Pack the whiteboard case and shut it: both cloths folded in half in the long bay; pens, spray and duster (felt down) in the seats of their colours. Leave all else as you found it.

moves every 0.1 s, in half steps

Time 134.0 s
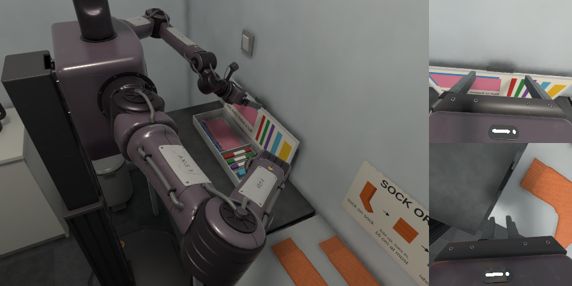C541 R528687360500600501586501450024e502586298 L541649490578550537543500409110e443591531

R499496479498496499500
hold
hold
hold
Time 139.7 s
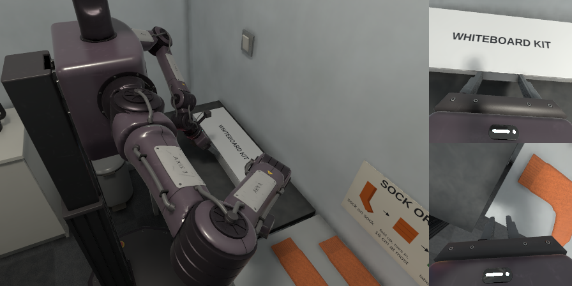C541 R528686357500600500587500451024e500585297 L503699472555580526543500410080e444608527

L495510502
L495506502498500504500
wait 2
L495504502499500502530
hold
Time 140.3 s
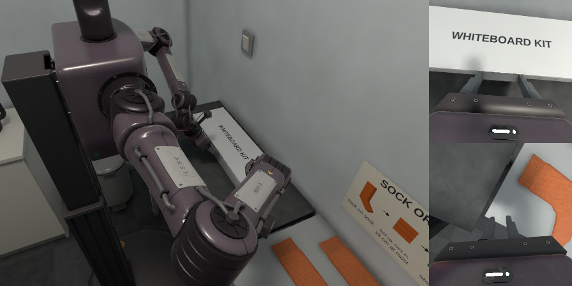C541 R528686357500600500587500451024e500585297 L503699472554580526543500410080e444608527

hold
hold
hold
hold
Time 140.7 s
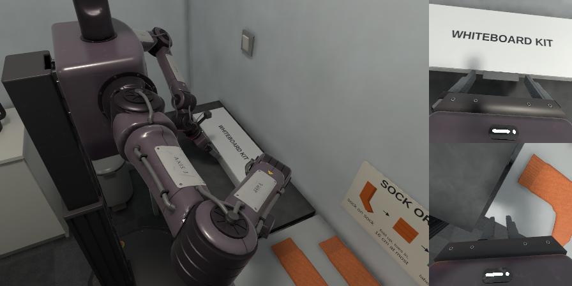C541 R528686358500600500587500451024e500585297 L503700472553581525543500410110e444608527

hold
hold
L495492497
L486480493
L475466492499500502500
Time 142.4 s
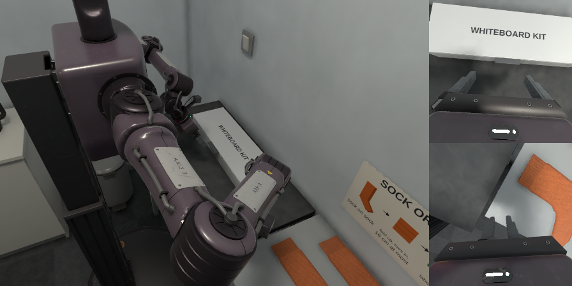C541 R528686358500600500587500451024e500586297 L488684471545587521542500409110e434616527

L500498500
L499498497
hold
hold
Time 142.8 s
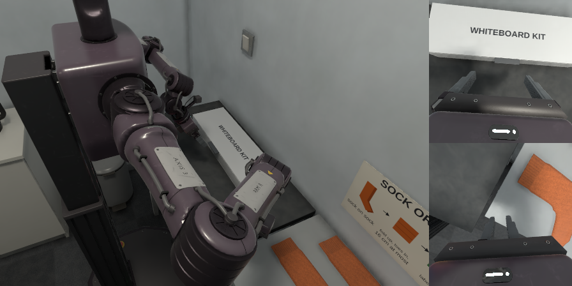C541 R528686358500600500587500451024e500586297 L489684471545587521542500409110e435617527

hold
hold
hold
hold
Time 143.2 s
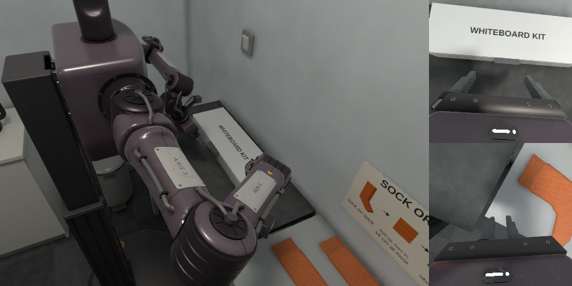C541 R528686358500600500587500451024e500586297 L489684471545587521542500409110e435617527

hold
hold
hold
hold
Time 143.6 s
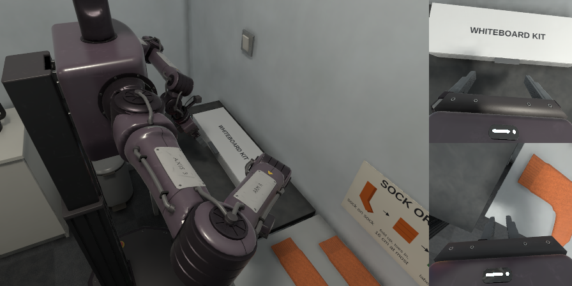C541 R528686358500600500587500451024e500586297 L489684471545587521542500409110e435617527

done
